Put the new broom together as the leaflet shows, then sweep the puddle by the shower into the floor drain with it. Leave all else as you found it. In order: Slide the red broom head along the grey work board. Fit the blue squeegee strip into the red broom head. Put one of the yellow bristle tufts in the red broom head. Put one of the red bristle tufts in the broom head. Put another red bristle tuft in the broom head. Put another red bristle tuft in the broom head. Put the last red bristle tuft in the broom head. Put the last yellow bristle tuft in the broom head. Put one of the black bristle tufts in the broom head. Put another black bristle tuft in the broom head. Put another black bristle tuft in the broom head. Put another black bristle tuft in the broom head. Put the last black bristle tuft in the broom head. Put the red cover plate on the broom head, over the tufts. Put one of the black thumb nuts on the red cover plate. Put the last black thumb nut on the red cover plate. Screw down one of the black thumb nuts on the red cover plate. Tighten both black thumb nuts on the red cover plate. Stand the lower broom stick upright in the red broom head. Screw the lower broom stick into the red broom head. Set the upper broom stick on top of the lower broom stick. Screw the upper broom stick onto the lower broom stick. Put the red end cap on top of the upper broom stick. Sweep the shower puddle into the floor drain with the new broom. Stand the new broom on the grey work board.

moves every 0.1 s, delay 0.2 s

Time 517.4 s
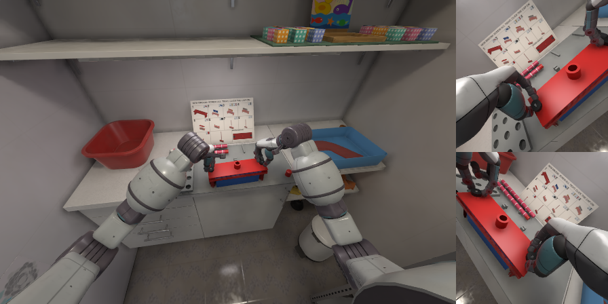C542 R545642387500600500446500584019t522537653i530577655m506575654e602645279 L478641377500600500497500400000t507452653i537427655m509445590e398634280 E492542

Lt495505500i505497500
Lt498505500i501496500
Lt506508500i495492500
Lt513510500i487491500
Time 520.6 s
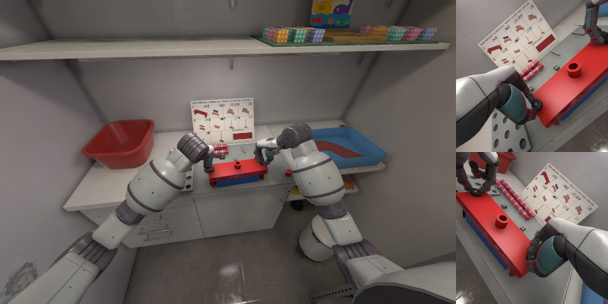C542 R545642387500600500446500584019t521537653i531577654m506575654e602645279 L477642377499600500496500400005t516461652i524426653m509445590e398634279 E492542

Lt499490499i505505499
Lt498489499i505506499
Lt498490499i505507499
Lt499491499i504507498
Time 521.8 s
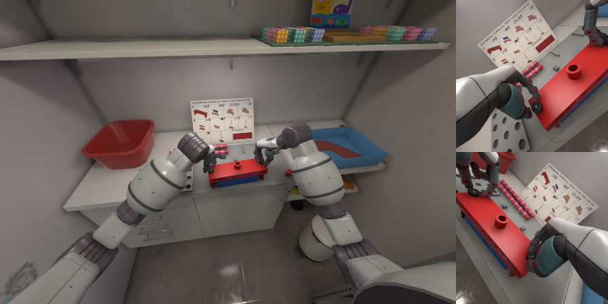C542 R545642387500600500446500584019t521537653i531577654m506575654e602645279 L478642377500600500496500400005t504459653i540422654m509445590e398635280 E492542

Lt511502500i490499500
Lt508495499i495506499
Lt507488498i500511498
Lt507487498i501512498
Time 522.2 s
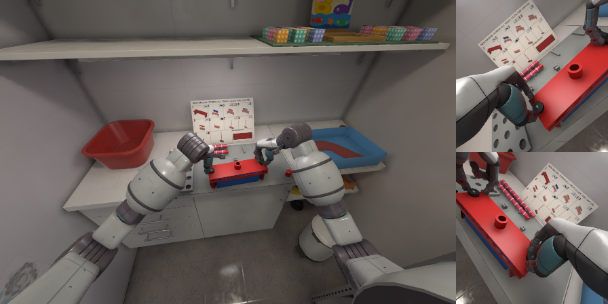C542 R545642387500600500446500584019t521537653i531577654m506575654e602645279 L477642377500600500496500400015t516466653i524417654m509445590e398634280 E492542

Lt504489499
hold
Lt503493499i501502500
Li502502499
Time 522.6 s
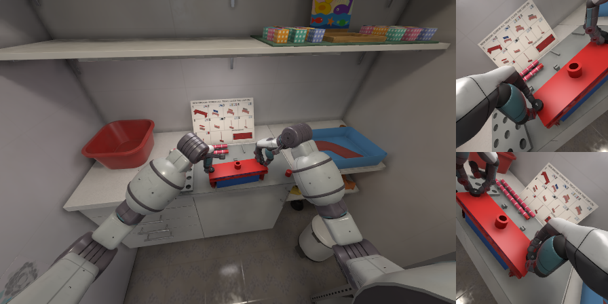C542 R545642387500600500446500584019t521537653i531577654m506575654e602645279 L477642377499600500496500400003t515460652i524428653m509445590e398634279 E492542

Lt503493498
Li502503499
Li502503499
Lt502493499
hold
Lt503497500i501499500
Lt502504501i502493501
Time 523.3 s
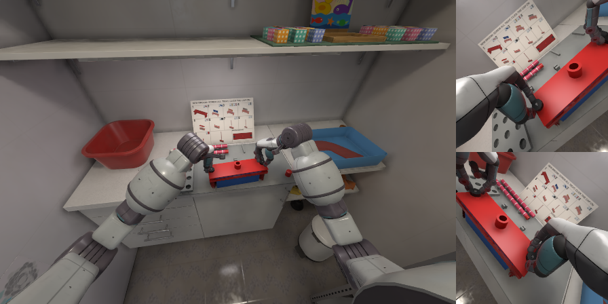C542 R545642387500600500446500584019t521537653i531577654m506575654e602645279 L477642377499600500497500400002t514459652i527427653m509445590e398634279 E492542

Lt501508501i502490502
Lt502507501i501491501
Lt504505500i498495500
Lt506502500i495498500
Lt507501500i495499500
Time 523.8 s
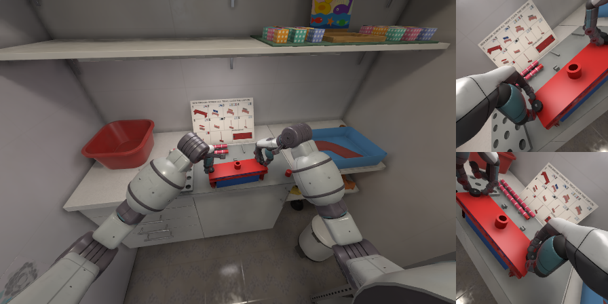C542 R545642387500600500446500584019t521537653i531577654m506575654e602645279 L477642377500600500496500400014t513465653i529417655m509445590e398634280 E492542

Lt499500500i501500500
Lt502500500i499500500m500500502
Lt504500500i498500500m500501503
hold
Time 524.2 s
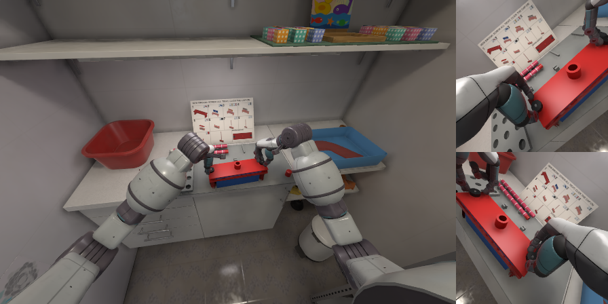C542 R545642387500600500446500584019t521537653i531577654m506575654e602645279 L478642377500600500496500400019t518469653i525415654m509445590e398635280 E492542

L500499500500498500500t504499500
L501498500500494500500t503498500
L502495499500489500500t503498500
L503493499500484500500
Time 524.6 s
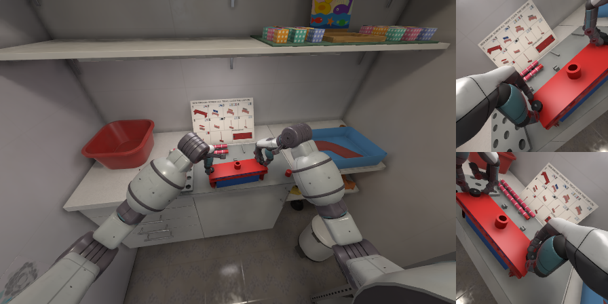C542 R545642387500600500446500584019t521537653i531577654m506575654e602645279 L478642377500600500497500400019t520470653i523415654m509446592e399635280 E492542

L503492499500481500500t502497500
L504492498500480500500
L503492498500480501500t500499500
L503492498500480501500t499501500
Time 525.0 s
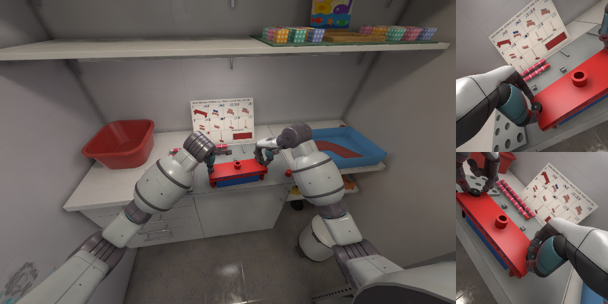C542 R545642387500600500446500584019t521537653i531577654m506575654e602645279 L479639376501600500520500402017t523468653i523415654m509446592e407637282 E492542

L503493499500482501500
L503495499500486501500t499501500
L501497499500491501500
hold
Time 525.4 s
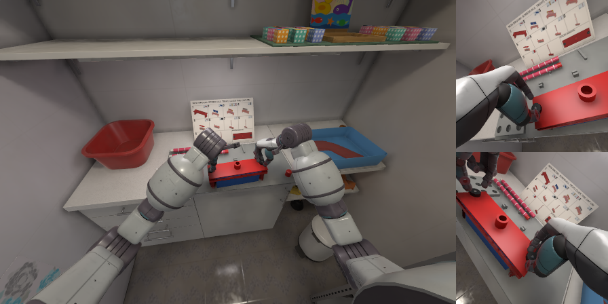C542 R545642387500600500446500584019t521537653i531577654m506575654e602645279 L480636375501600500545500410018t522468653i523415654m509446592e416638286 E492542

hold
hold
hold
hold
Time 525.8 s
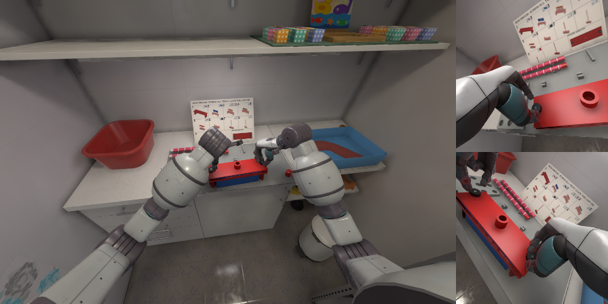C542 R545642387500600500446500584019t522537653i531577654m506575654e602645279 L480635375500600500549500413018t522469653i523415654m509446592e417638286 E492542

Lt499505501i500496501m499500505
Lt499518502i500479503m498495525
Lt500528502i503473503m497469551
Lt500537498i503470499m498442552
Lt500527496i504482497m499433531
Lt500516496i505485496m500456509
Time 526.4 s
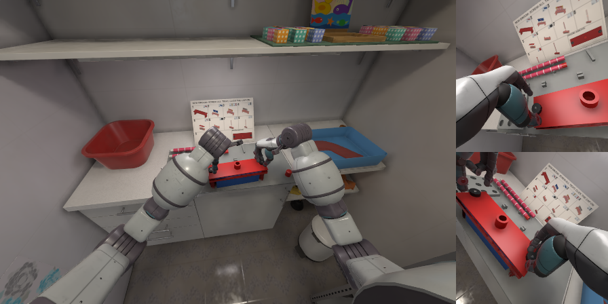C542 R545642387500600500446500584019t522537653i531577654m506575654e602645279 L480635375500600500549500413048t521486656i524395658m507439623e417638286 E492542

Rt505517495m500496498 Lm500480500
Li502495499m500493500
Lt500501500
Lt500492502i500506501m500504500
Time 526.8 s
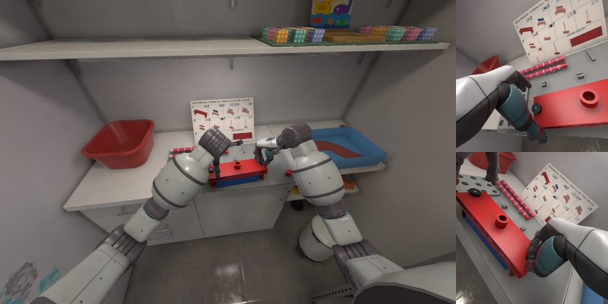C542 R545642387500600500446500584019t522537653i531577654m506575654e602645279 L480635375500600500549500413119t521513652i530372654m506373654e417638286 E492542

L500502500t500488502i500510501m500508500
L500503500t500486501i500511500m500511500
L500503500t500488500i500510500m500510500
L500503501t500490500i500510500m500511500
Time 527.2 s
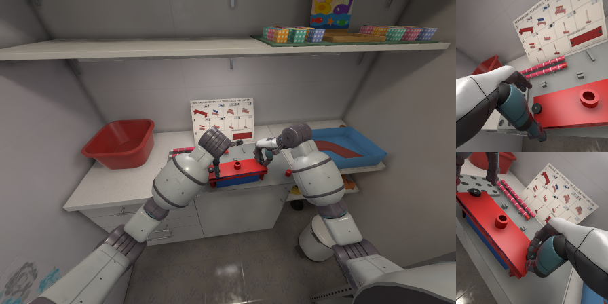C542 R545642387500600500446500584019t522537653i531577655m505575654e602645279 L480636375500600500549500413106t521504653i530379655m506377654e417638286 E492542

L500503500t500490500i500510500m500510500
L500504500t500490500i500510500m500511500e497499500
L500504500t500489500i500510500m500511500
L500505500t500490500i500511500m500511500
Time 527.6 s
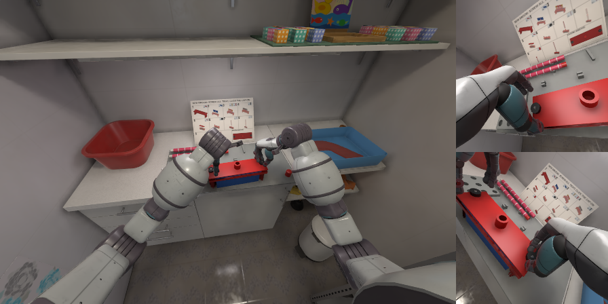C542 R545642387500600500445500584019t522537653i531578655m505575654e602645279 L480637375500600500549500413082t521492653i530391655m506389654e417638286 E492542

L500505500t500491500i500511500m500511500
L500505500t500492500i500511500m500510500
L500504500t500491500i500505500
L500504500t500498500i500505500m500505500
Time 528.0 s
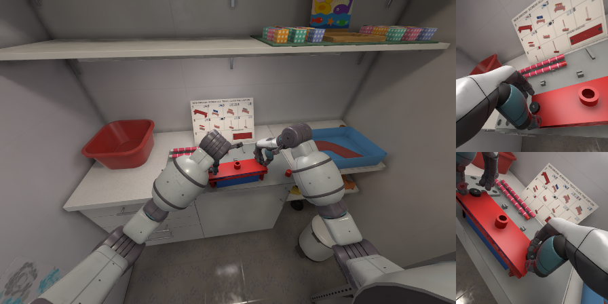C542 R545642387500600500445500584019t522537653i531578655m505575654e602645279 L480639375500600500549500413055t521480653i530405655m506403654e416639285 E492542

L500503500t500497500m500504500
L500503501m500501500
L500503501t501490498i500507499m500503499
Rt503517495m501497499 L500503500t500499500i500501500m499500500
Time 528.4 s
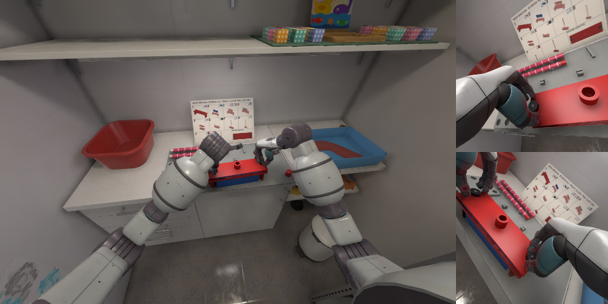C542 R545642387500600500445500584019t522537653i531578655m505575654e602645279 L480640375500600500549500413041t521473654i530413655m506411654e416639284 E492542

L500503500t500501500i500498500m500501500
L500502500
hold
hold
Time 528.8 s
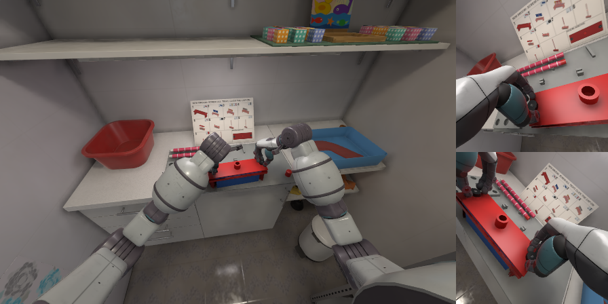C542 R545642387500600500446500584019t522537653i531578655m506575654e602645279 L480641375500600500549500413036t522470653i530415655m506413654e416640284 E492542

L500500500499500500500
Rt504527490i498483494m500493497 Lt500497500i500504500m500503500
Rt505532487i498479492m500491496 Lt500495500i500505500m500504500
Rt505534487i499478492m500490496 Li500505500m500504500
Ri499477492 Lt500496500i500505500m500504500
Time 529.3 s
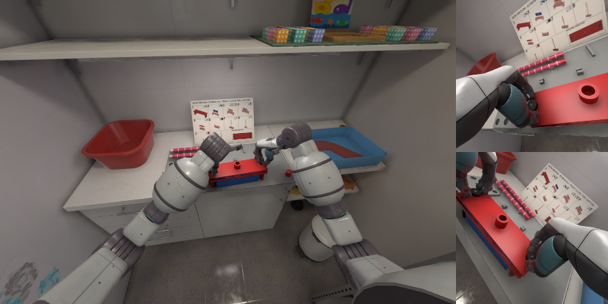C542 R545642387500600500446500584018t522538653i531578654m506575654e602645279 L480642375500600499549499413036t522470653i530414655m506414654e416640284 E492542

Lt500497500i500505500m500504500
Lt500497500i500502500m500504500
Lt500496500i500499500m500504500
Lt500501500m500504500
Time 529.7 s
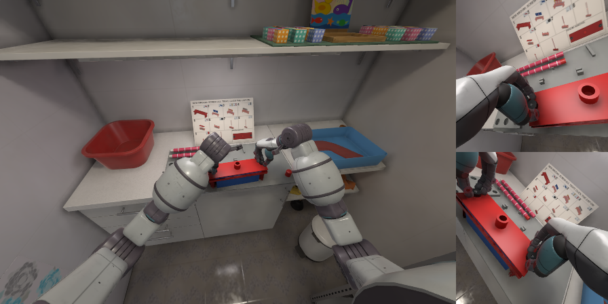C542 R545642387500600500445500584017t522538653i530577655m505574654e602645279 L480642375500600499549499413024t522465653i530420655m506420654e416640284 E492542

Lt499500500i500502500m499500500
Lt501486496i500511497m500503498
Lt502476493i500517495m500507497
Lt502479494i499514496
Lt502477493i499516495
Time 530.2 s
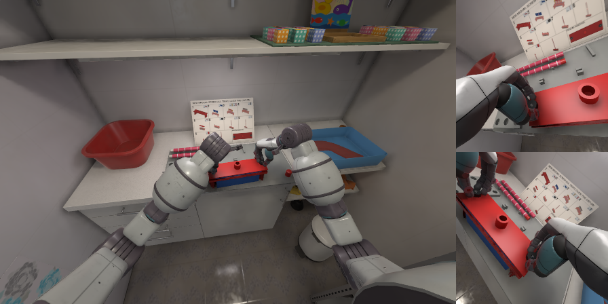C542 R545642387500600500445500584017t522538653i530577655m505574654e602645279 L480642375500600499549499413022t521463653i530421655m506422654e416640284 E492542

hold
Lt503474491i499518494m501508497
Lt504471489i499520492m501509496
L500500500500504500500t503474491i499518494m501508497
L500500500500512500500t504471490i499520493
L500500500500518500500t504468488i499521492m501510496
L500500500500520500500i499522492
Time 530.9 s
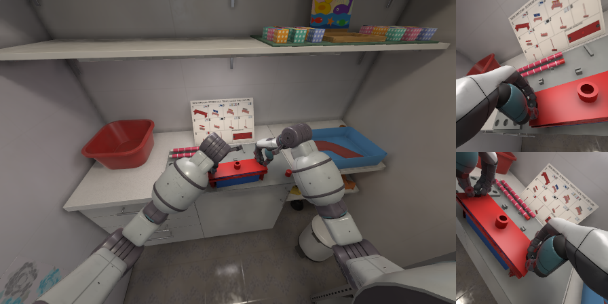C542 R545642387500600500445500584017t522538653i530577655m505574654e602645279 L480642375500600499543500410018t522461653i530422654m506423654e414639283 E492542

L500500500500520500500t501475491i499518494m500507497
L501500500500520500500e477493495
L501500500500520499500t499472490i499520493m501508497
L500500500500520499500t499469487i499522491m501509496
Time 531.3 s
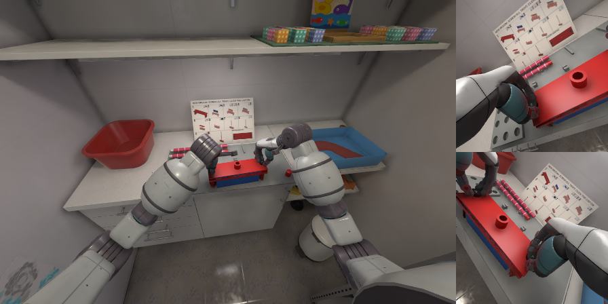C542 R545642387500600500445500584017t521538653i530577655m505574654e602645279 L480642375499600500517500401017t525460653i530422655m505424654e406637281 E492542

L500500499499520499500t499470488
L501500499499520499500i500523491
L501500500500520499500t498471488
L501500500500520499500
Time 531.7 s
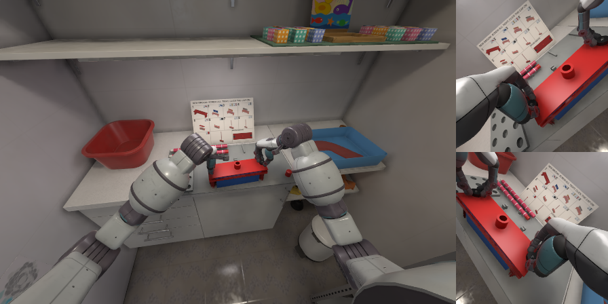C542 R545642387500600500446500584017t521538653i530577655m505574654e602645279 L480642375499600500492500400016t525460652i529421654m505425653e400635280 E492542

L501500500500516499500
Lt495471489
hold
hold
